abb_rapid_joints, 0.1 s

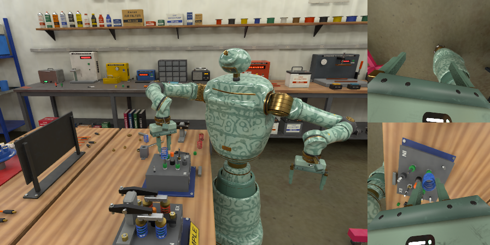R joints 112 22 -99 80 -112 105 -41, 559 -100 201, 1 1 -100, 91 -42 0, 33. L joints 128 126 -128 142 106 -114 75, 223 433 60, 0 0 -100, 29 -96 0, 110. Torso joints 277. Base. Camera 1199 555 661, -72 -60 -35, -64 77 -1
T_ROB_R: MoveAbsJ [112.0,21.6,-98.7,79.9,-111.6,105.4,-41.1], vmax, fine, tool0;
T_ROB_R: g_MoveTo 32.9;
T_ROB_L: MoveAbsJ [127.5,126.1,-128.3,141.8,106.0,-114.4,75.3], vmax, fine, tool0;
T_ROB_L: g_MoveTo 110.0;
Set_torso [277.2];
Set_base [0.0,0.0,0.0];

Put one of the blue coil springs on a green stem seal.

T_ROB_R: MoveAbsJ [108.9,21.6,-99.4,80.6,-113.1,102.5,-39.1], vmax, fine, tool0;
T_ROB_R: g_MoveTo 0.1;
Set_base [-0.1,0.0,0.0];
